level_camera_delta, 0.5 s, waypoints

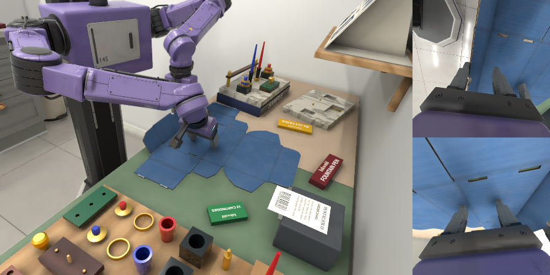R 29 446 633, 23 86 45, -90 1 44, 65. L -48 407 746, 7 100 -3, 89 -7 -44, 51. Base. Camera 466, 4 57 82, 100 -8 0

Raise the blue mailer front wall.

R500511501500499501501 L568504468499500499499 B500500500
